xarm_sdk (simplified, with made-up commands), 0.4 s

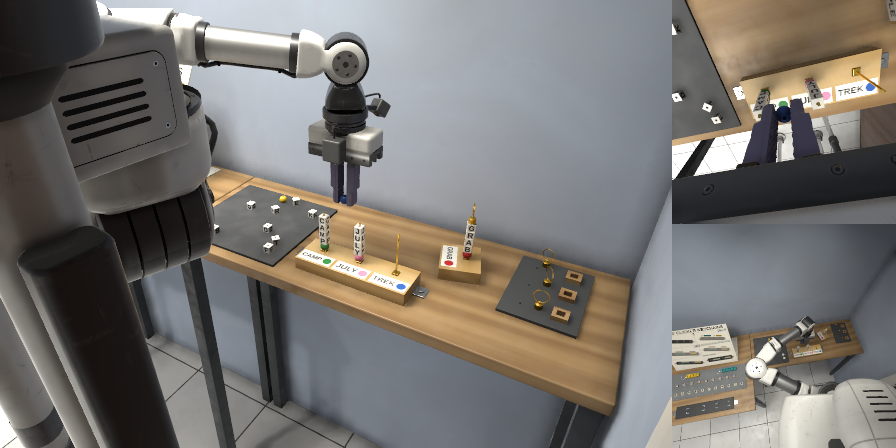R 620 65 935, -1 0 -100, 15 -99 0, 14. Base. Camera 50 -386 1323, 66 54 -52, 63 -77 -1
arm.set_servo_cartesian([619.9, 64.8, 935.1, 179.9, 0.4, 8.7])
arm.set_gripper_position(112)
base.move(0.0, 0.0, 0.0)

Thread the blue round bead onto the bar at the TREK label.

arm.set_servo_cartesian([621.4, -27.6, 951.7, 179.9, 0.4, 8.7])
arm.set_gripper_position(1)
